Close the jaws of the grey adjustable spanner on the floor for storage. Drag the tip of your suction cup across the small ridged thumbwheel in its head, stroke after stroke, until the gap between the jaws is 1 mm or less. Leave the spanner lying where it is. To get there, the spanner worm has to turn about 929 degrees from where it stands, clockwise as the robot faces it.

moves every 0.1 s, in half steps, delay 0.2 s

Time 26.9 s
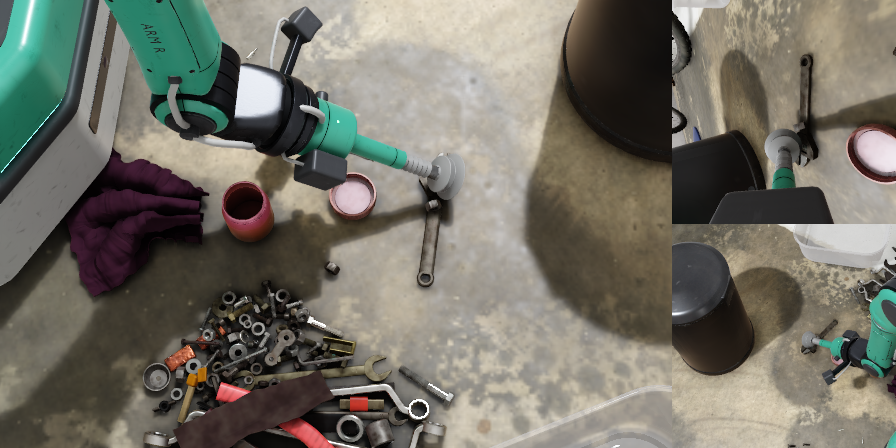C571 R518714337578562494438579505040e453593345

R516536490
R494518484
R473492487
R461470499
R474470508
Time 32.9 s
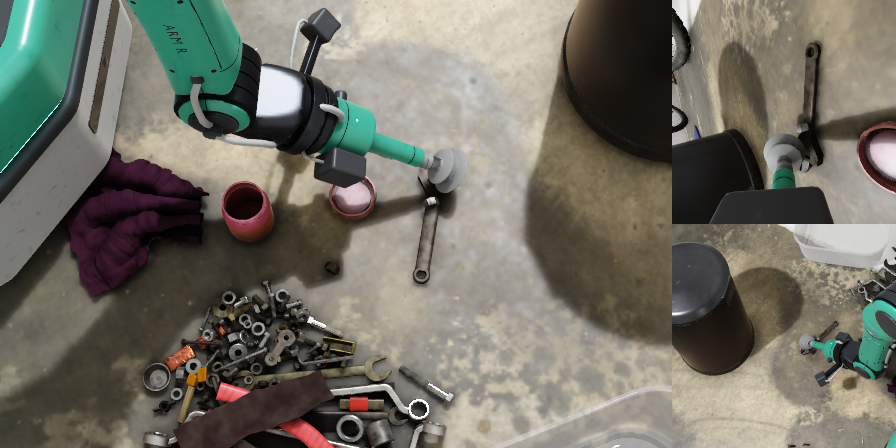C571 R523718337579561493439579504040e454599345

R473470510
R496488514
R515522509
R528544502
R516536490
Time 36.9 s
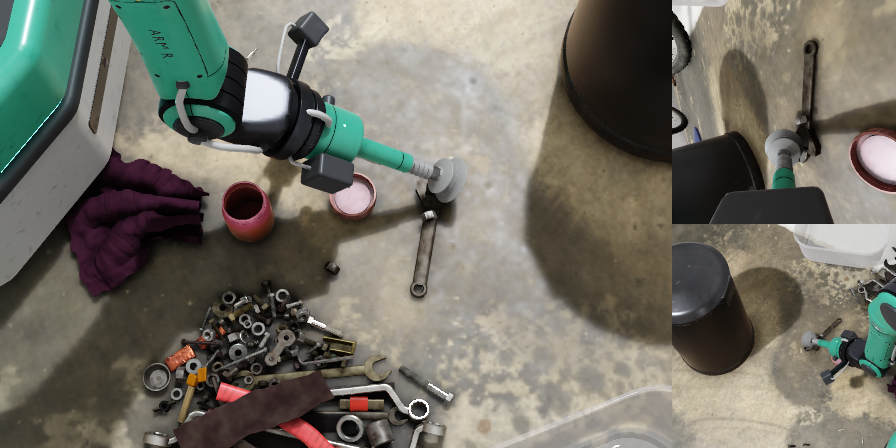C571 R520716337579561493439579505040e454596345

R492490518
R486478507
R488464492
R496456485
R501468489
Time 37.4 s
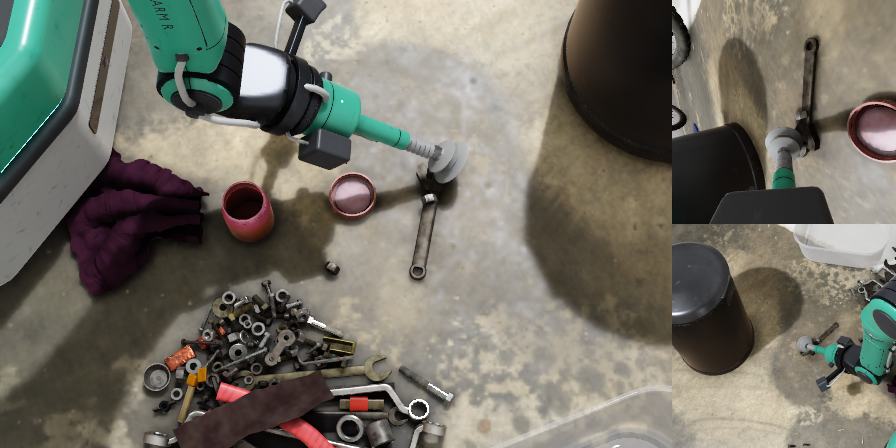C571 R519714341578562494438579505040e454592347

hold
hold
hold
R489476499
R478454501
R471436502
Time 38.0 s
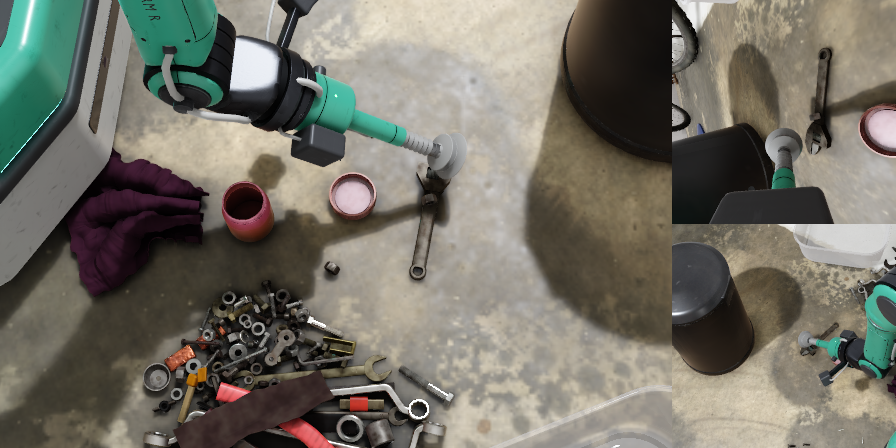C571 R518709339578562494438579505040e454586346

R466430502
R466430502
R471436502
R481460502
R493484501
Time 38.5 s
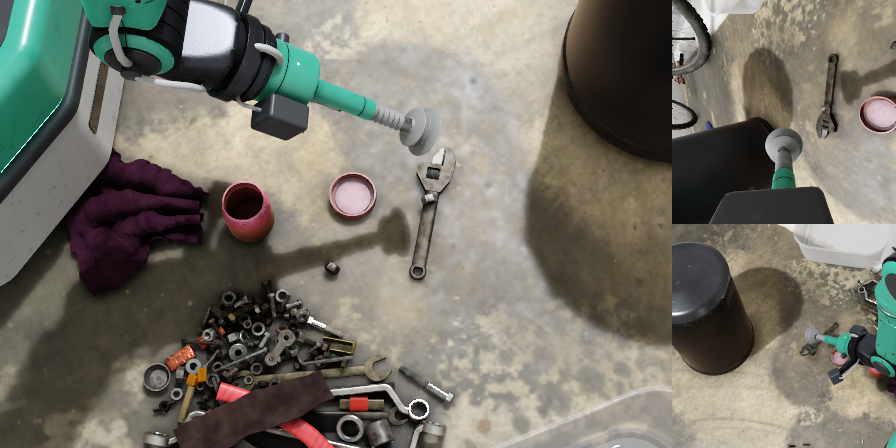C571 R510692340578562494439579505040e451569345

hold
hold
hold
hold
hold
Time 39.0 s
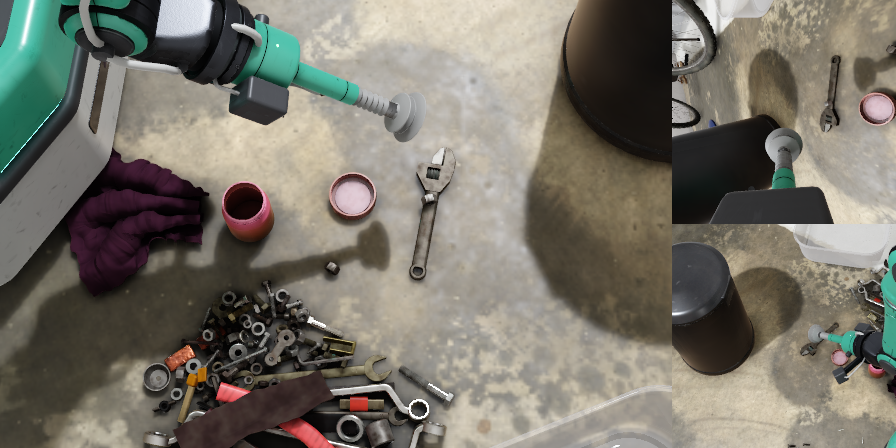C571 R508689340578562494439579505040e451567345

hold
hold
hold
hold
hold
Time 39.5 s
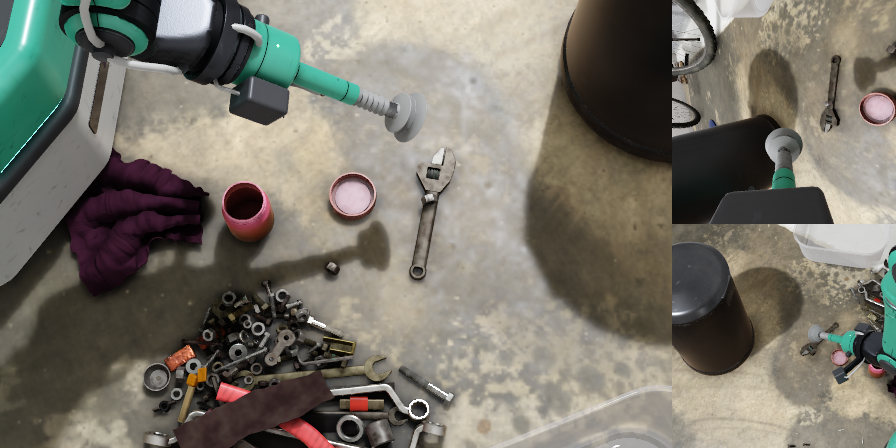C571 R508689340579562494439579505040e451567345

done
